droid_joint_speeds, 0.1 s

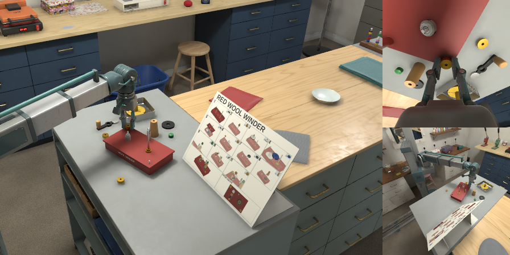R joints 54 94 136 136 0 -94 153, 477 -591 67, 0 0 -100, 45 89 0, 24. Torso joints 635. Base. Camera -911 -515 986, 80 -20 -56, -22 -98 4

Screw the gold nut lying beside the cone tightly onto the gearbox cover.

[0.00, 0.00, 0.000, 0.000, 0.00, 0.00, 0.00, 0.85, 0.000, 0.000, 0.000, 0.00]
